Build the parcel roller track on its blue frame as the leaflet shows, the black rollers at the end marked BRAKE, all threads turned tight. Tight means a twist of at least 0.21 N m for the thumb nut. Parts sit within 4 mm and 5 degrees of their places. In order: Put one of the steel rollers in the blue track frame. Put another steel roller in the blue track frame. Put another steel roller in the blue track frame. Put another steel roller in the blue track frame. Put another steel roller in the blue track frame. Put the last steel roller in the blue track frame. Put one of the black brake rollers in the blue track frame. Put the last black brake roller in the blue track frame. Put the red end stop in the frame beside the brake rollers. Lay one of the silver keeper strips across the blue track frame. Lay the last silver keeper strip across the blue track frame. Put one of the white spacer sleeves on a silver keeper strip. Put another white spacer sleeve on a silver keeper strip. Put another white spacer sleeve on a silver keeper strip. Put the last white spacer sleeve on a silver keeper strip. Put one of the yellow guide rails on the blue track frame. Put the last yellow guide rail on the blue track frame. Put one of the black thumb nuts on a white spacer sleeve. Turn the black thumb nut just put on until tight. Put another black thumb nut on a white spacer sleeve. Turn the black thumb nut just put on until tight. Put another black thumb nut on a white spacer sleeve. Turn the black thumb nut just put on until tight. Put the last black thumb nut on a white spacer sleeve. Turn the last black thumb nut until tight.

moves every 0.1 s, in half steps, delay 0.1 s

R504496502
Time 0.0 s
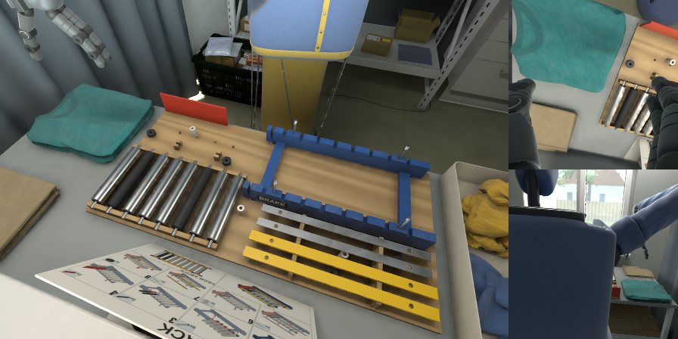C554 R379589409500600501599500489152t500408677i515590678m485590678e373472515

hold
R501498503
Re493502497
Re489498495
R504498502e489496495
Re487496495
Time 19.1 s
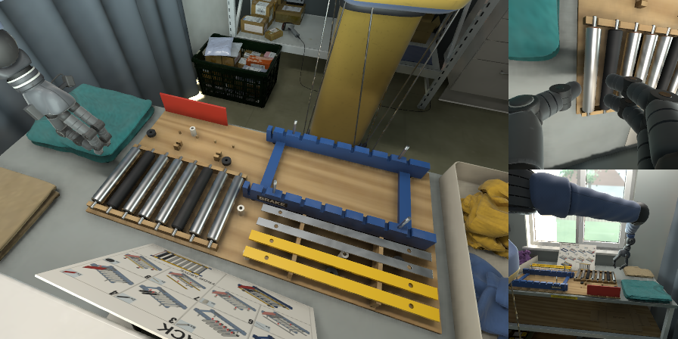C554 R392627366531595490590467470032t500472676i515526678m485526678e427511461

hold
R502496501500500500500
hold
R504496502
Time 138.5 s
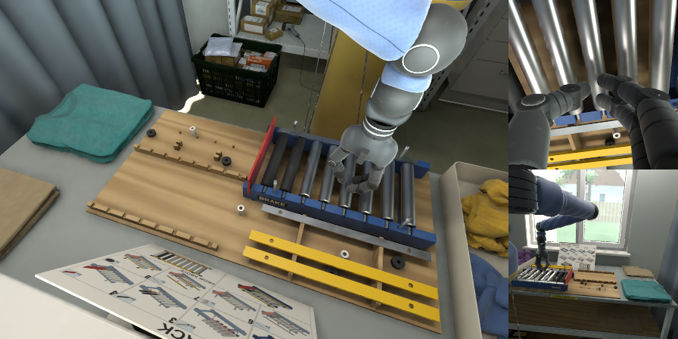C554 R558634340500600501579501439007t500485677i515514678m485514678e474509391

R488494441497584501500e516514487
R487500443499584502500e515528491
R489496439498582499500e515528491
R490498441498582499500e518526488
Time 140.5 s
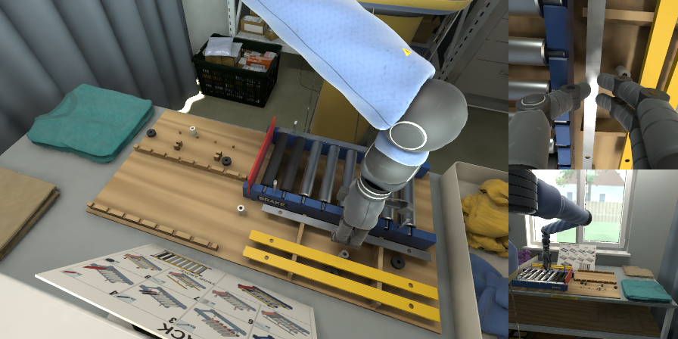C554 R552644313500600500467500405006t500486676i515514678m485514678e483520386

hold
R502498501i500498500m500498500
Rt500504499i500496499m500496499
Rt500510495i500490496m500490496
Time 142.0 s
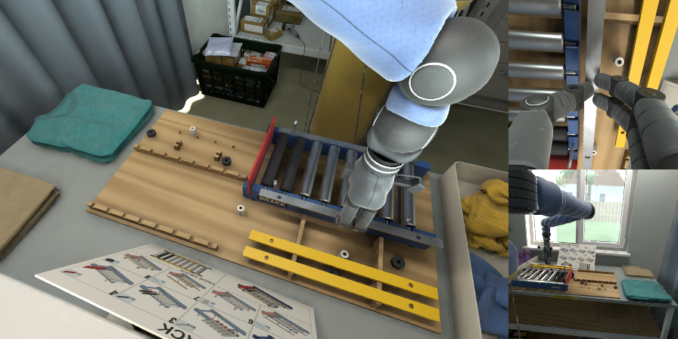C554 R549624317500600499467499405000t500489676i515510678m485510678e477503389

R482480527e484462513
R491494516
hold
hold
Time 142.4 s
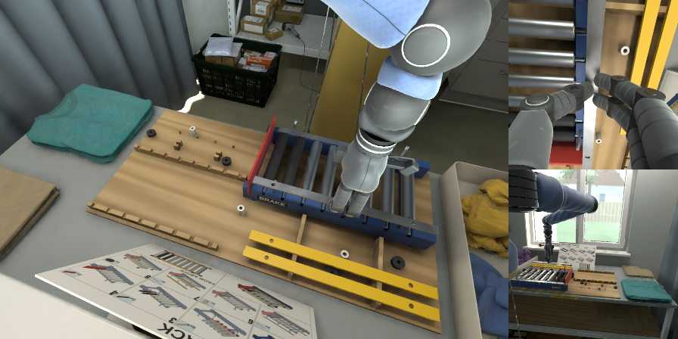C554 R547622321500600500467500405000t500489676i515510678m485510678e475497391

hold
R506496511
R509500521
R511502526
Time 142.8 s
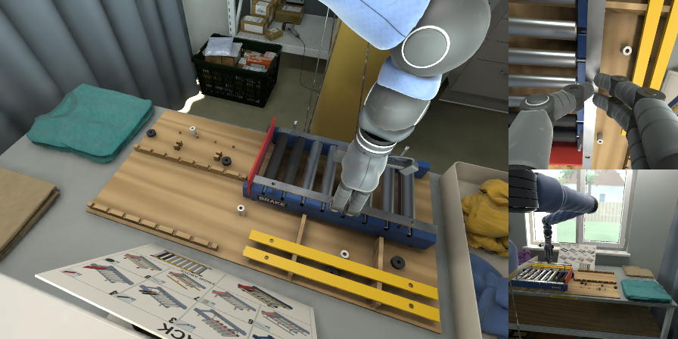C554 R547622322500600500467500405000t500489676i515510678m485510678e475498391

R510502524
R507508514
R505516504
R502518501
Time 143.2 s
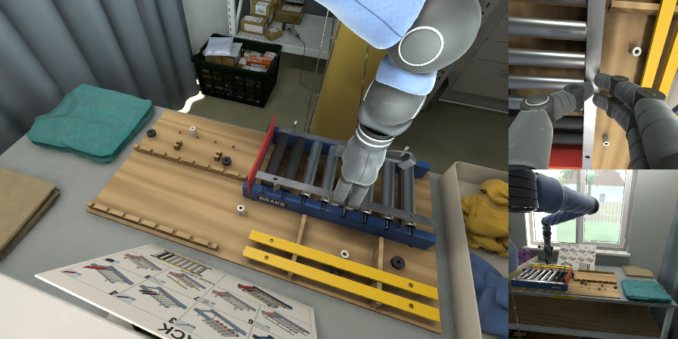C554 R549625326500600500467500405000t500489676i515510678m485510678e474500392

R502516501
R500510500
hold
R502498501
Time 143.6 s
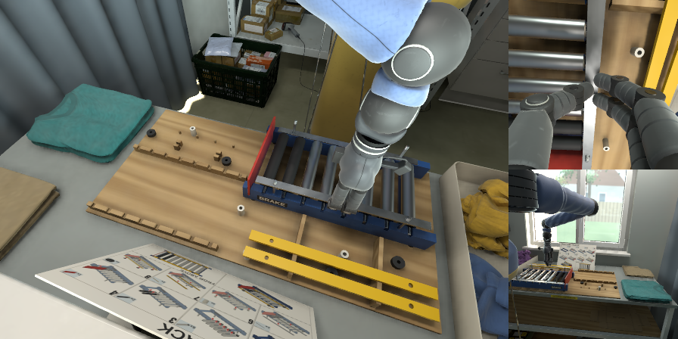C554 R548628325500600500467500405000t500489676i515510678m485510678e474502392

R504498500
R506498500
R505498504
R502498505
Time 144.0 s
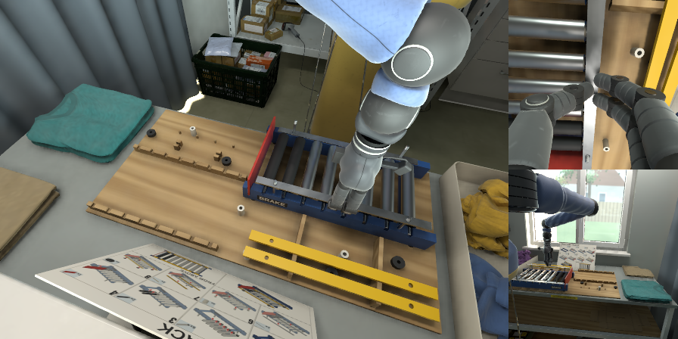C554 R549628326500600500467500405000t500489676i515510678m485510678e474502392

R500498504
R501498503
R503498499
R503498499
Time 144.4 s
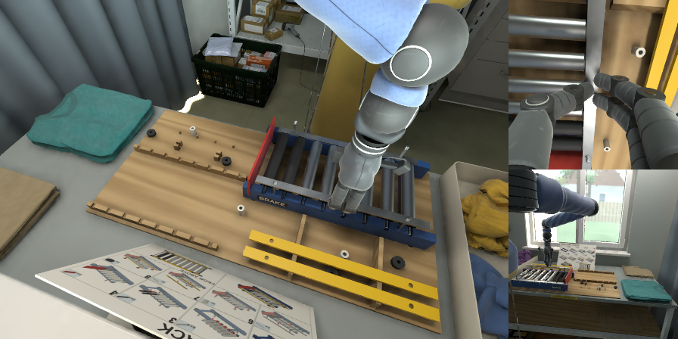C554 R548629326500600500467500405000t500489676i515510678m485510678e474503392

hold
hold
hold
R504518502e505512493
R504538502e509522495
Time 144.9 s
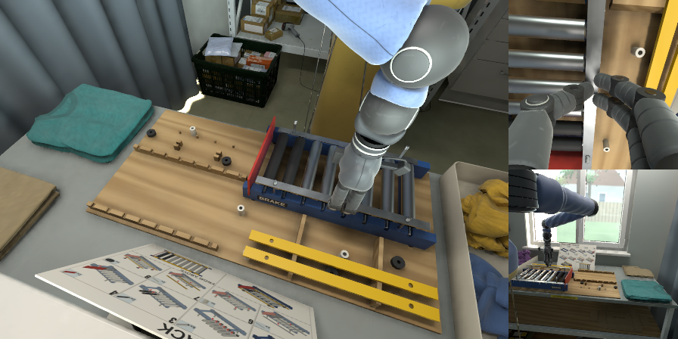C554 R549631326500600500467500405000t500489676i515510678m485510678e474503391

R502540501e506526496
R502530501
R503520503
hold
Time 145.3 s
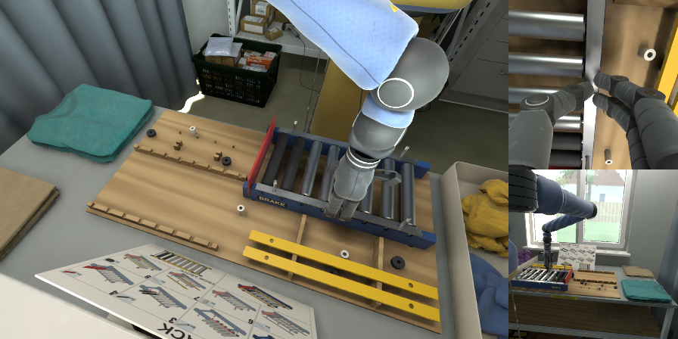C554 R548638326500600500467500405000t500489676i515510678m485510678e475507391

hold
hold
R502498501t500518490i500485493m500486493
Rt500510495i500493496m500493496
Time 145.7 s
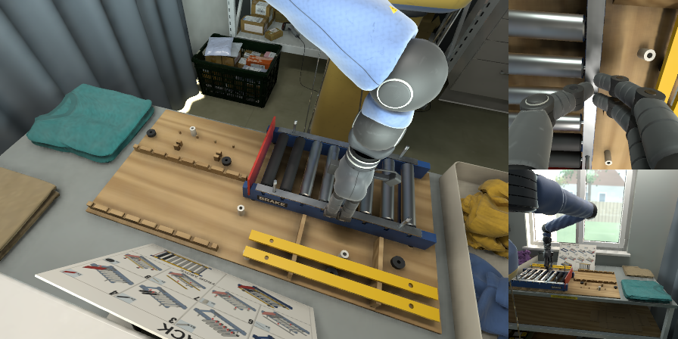C554 R548638326500600500467500405000t500489676i515510678m485510678e475507391

Rt500499499i500501499m500501499
Rt500496500i500504500m500504500
Rt500495501i500505501m500504501
Rt500496501i500504501
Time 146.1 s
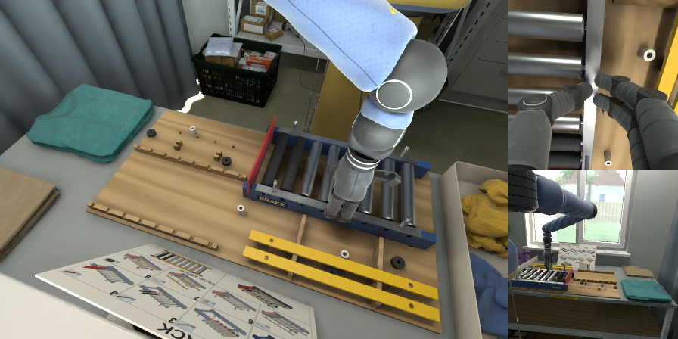C554 R548638326500600500467500405002t500487676i515512678m485512677e475508391

R501484503t500492500i500508500m500508500
R499464502i500506500m500507500
R488438503m500505500
R472416505e471452522
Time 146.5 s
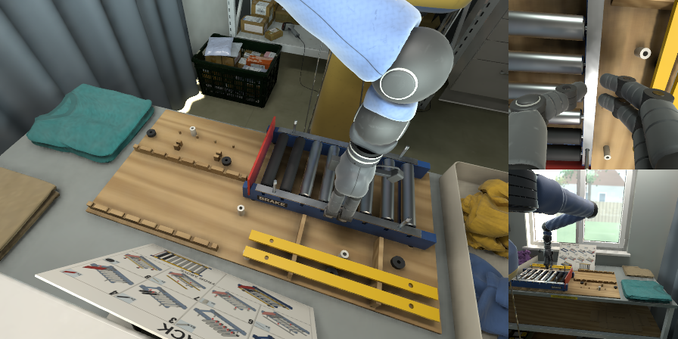C554 R548633326500600500468500405017t500479676i515519678m485519678e474506391

R449416509500492500500e462444534
R428432511500478500500e453450543
R410458512499466502500
R399482512499456502500
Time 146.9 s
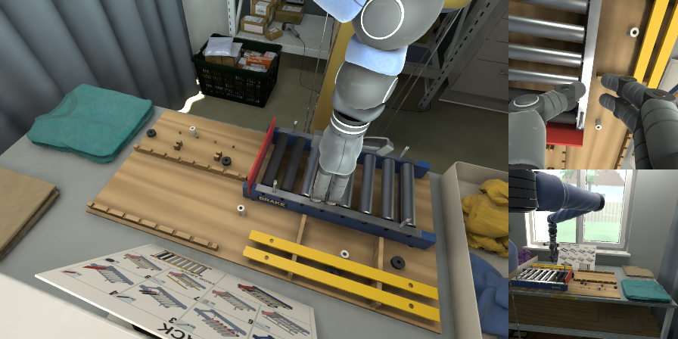C554 R531616328500600498483498402019t500478676i515520678m485520678e462492402

R397498513499452502500
R396498510497452501500e452488556
R399508512497454501500e455492555
R403524513497458501500e459504552
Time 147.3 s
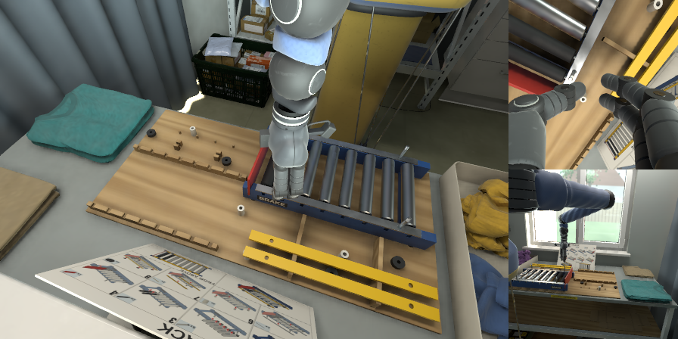C554 R511617330501600497515497401019t500478676i515520678m485520678e454490412

R415544512497468501500
R433568509497480501500
R454572507499490502500
R474558506e498530499
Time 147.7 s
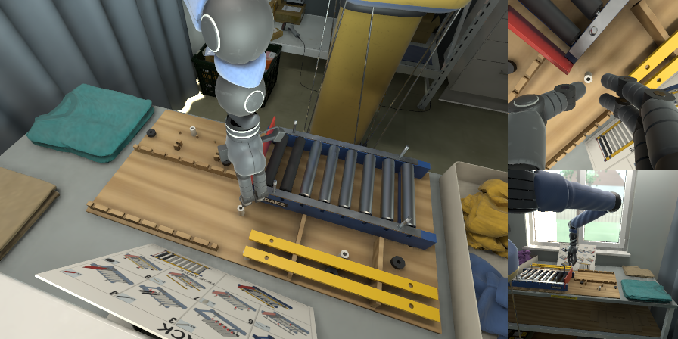C554 R492631332501600497536496407019t500478676i515520678m485520678e446496421

R488532502
R498512504
hold
hold
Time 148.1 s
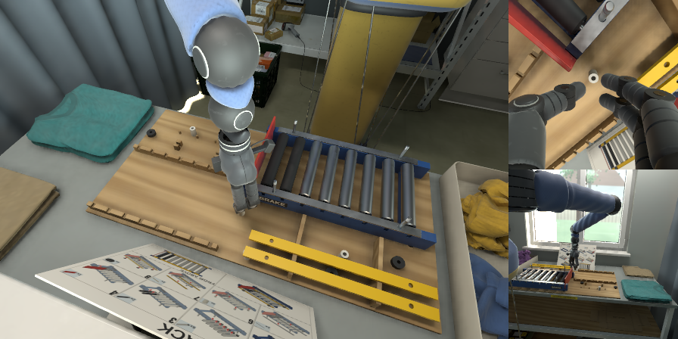C554 R490636332501600496536496407019t500478676i515520678m485520678e446498421

hold
R503516499
R501536498498500499500
R500550500
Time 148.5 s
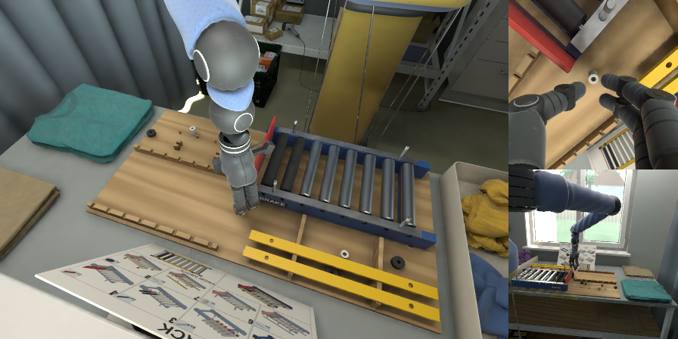C554 R490640332501600496536496407019t500478676i515520678m485520678e447501420

R501552503
R504542502
R502526501
R504512502
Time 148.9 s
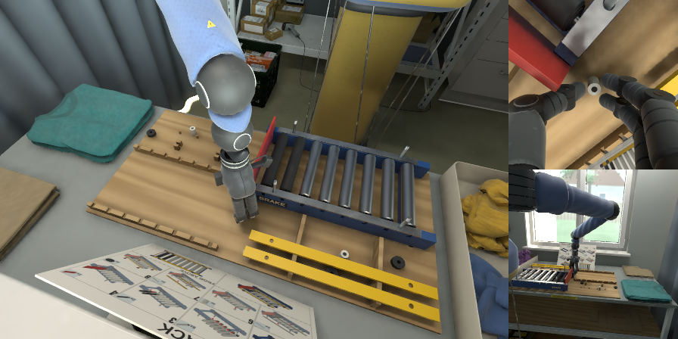C554 R489650332501600496536495407019t500478676i515520678m485520678e448507419

hold
R502496501
Rt500503500i500496500m500496500
Rt500504500i500495500
Rt500504500i500495500m500495500
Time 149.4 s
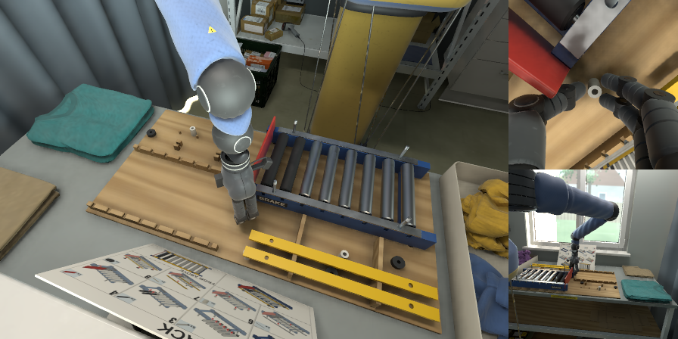C554 R490651332501600495536495407018t500479676i515519678m485519678e448507419

Rt500504500i500495500m500495500
R504496502500502500500t500504500i500495500m500495500
Rt500499500i500495500m500499500
R501496503500500500500t500501499i500499499m500499499
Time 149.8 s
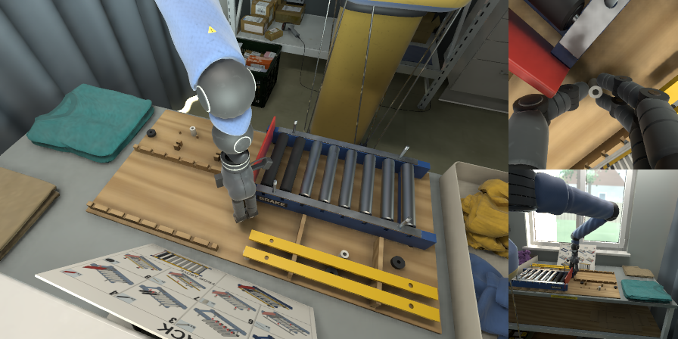C554 R490651332501600495535495407008t500483677i515513679m485514678e448508419

Rt500504498i500498498m500497498
Rt500507498m500496499
Ri500497499
hold
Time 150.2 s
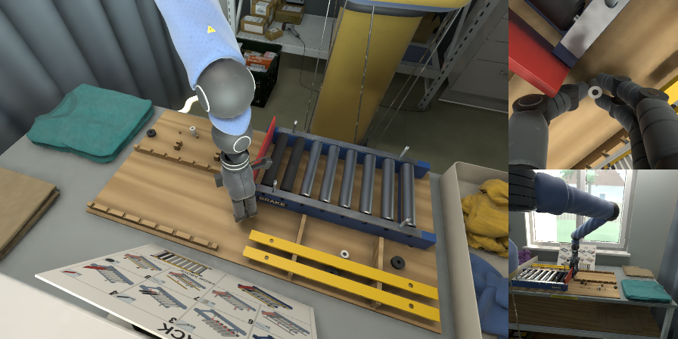C554 R489651332502600496535495407007t500484676i515513678m485513678e448507419

Ri500496499
Rm500495498
hold
hold
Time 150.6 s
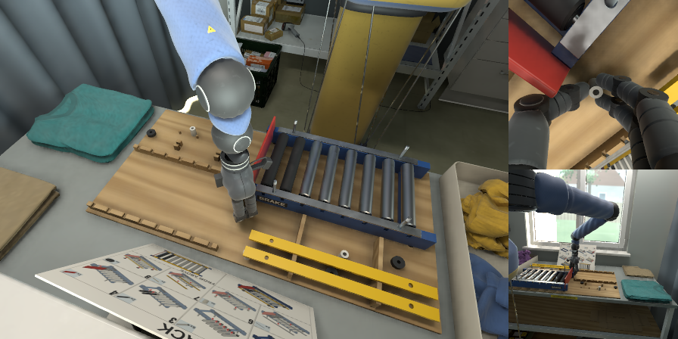C554 R490651332502600496535495407006t500484676i515513678m485513678e448507419

R504480502
R504458502t500505498i500496498
R506432502
R509416504t500506498i500495498m500495498
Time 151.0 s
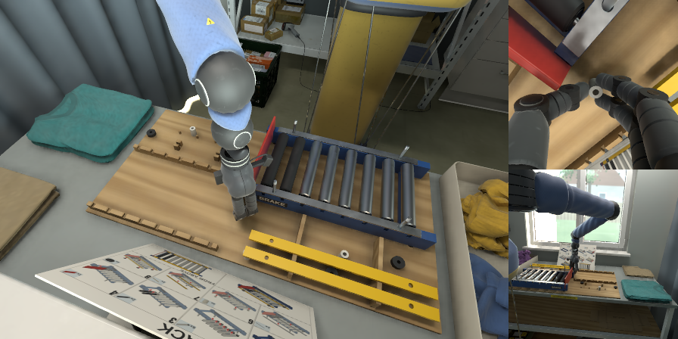C554 R490645332502600495536495407006t500484676i515512678m485513678e446504421

R515406506m500494498
R520406509t500507498
R530410511e500456506
R541420515t500507497i500495498e504460500
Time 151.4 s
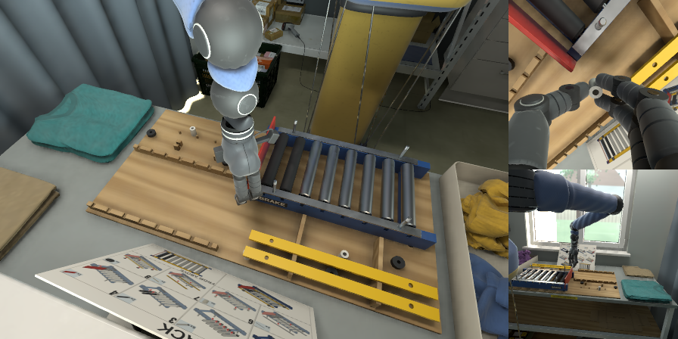C554 R492627333502600495535495407006t500484676i515512678m485513678e444497424

R560448523e508480492
R574478525e516494478
R564506523502498501500e517508475
R542514513e512512481
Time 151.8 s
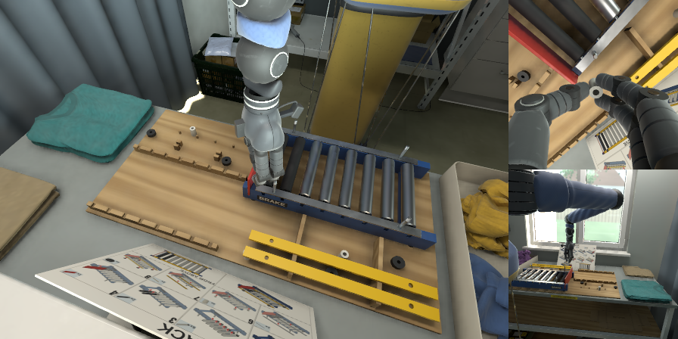C554 R506616338501600495536495407005t500485676i515512678m485513678e446491422

R520510509
hold
hold
hold
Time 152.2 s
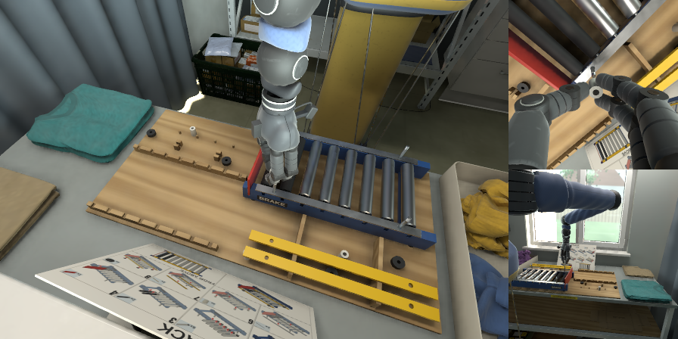C554 R510619339501600495536495407005t500485676i515512678m485513678e447491421

R511508505498500504500
R517518505498500506500
R514518504498500506500
R506516502
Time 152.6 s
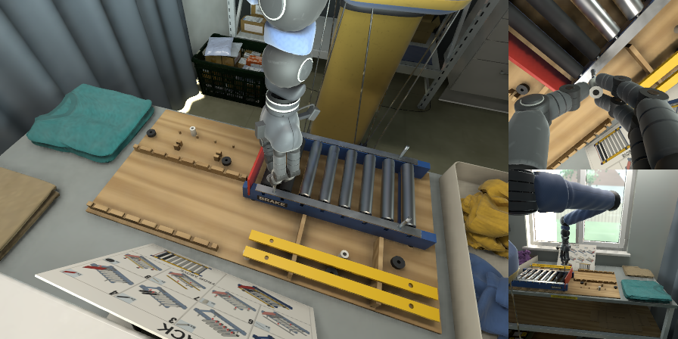C554 R512621340499600495536495407005t500485676i515512678m485513678e448493419

R501522503
R500530504
R501536503
R502536501e506524492
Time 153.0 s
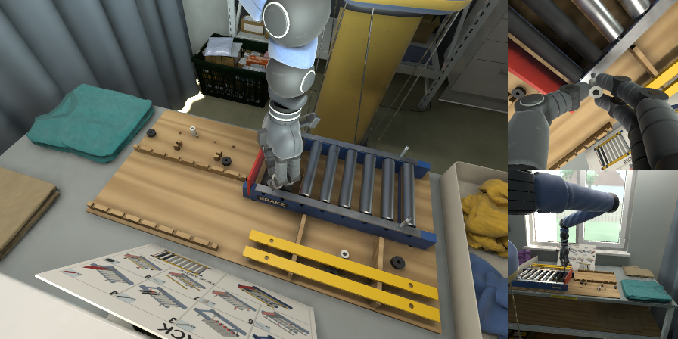C554 R512627340498600494536496407005t500485676i515512678m485513678e448496418

R504532502e506516492
R504524502
R504512502
hold
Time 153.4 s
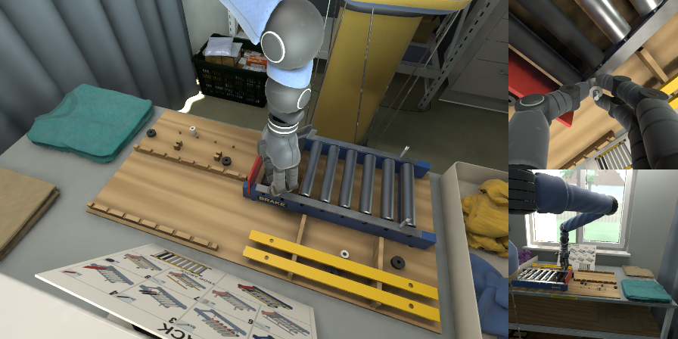C554 R512634340498600494536496407005t500485676i515512678m485513678e449499416

hold
Rt500505498i500496499m500495498
Rt500502500i500499500m500498500
Rt500499500i500501500m500501500
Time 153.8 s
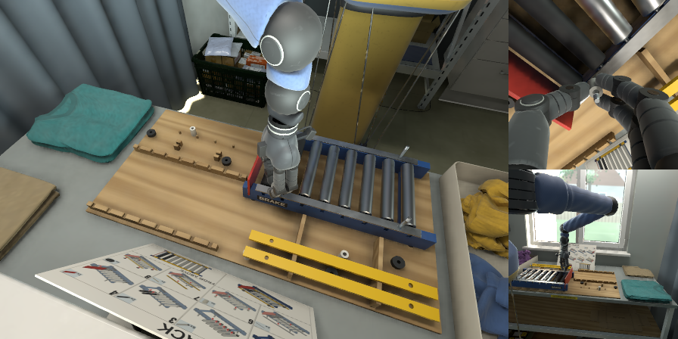C554 R512635340498600494536495407006t500485676i515513678m485513678e449500416

Rt500498500i500502500m500502500
Rt500497500i500503500m500503500
Rt500496500i500504500m500504500
Ri500504500m500504500
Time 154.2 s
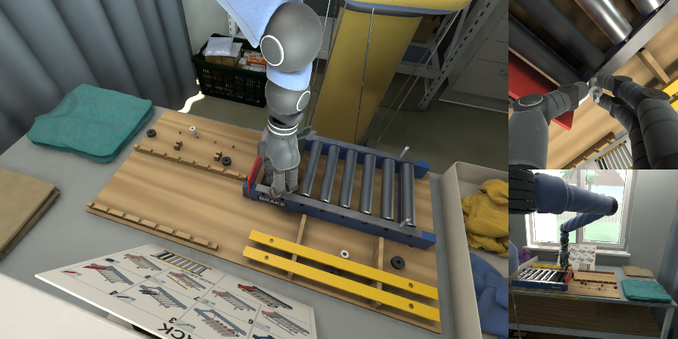C554 R512635340498600494536495407011t500482677i515515678m485516678e449500416

Rt500499500i500504500m500504500
hold
Rt500499500
R502494501t500499500
R502474501
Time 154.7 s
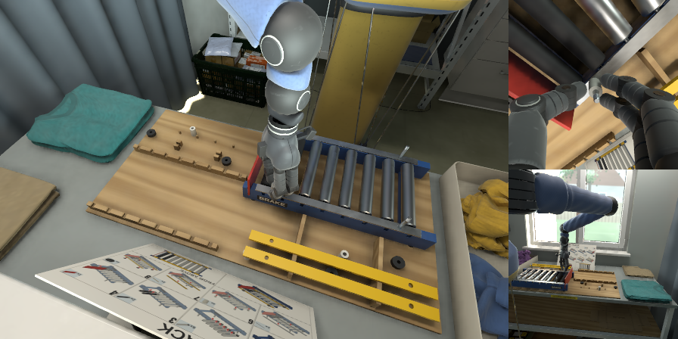C554 R512635340498600494536495407018t500480677i515519678m485520678e449500416

R500452504
R484440522
R464444544500496500500
R444466561501492498500e454482574
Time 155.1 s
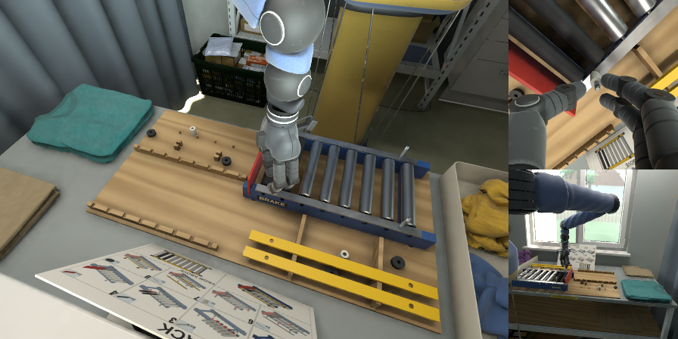C554 R510627342498600494536495407019t500479677i515520678m485520678e447496420

R430488573503490499500e448492587
R426496577503490499500e450502592
R428498578503490499500e453504595
R428498578502490501500e456506599
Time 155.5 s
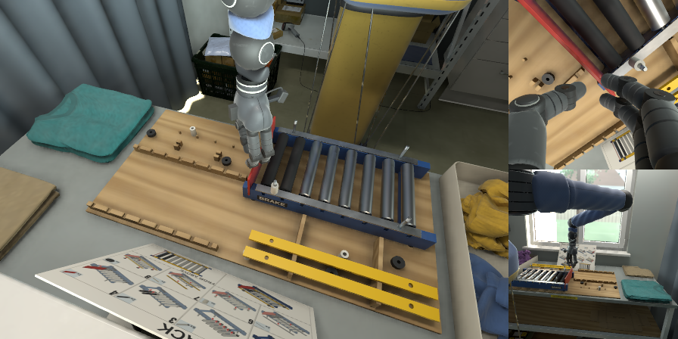C554 R495622357499600494543495410019t500479677i515520678m485520678e435493439

R428496578502490501500e458508604
R427498580503490499500e465508604
R427500580503490499500e467508608
R426498577502490501500
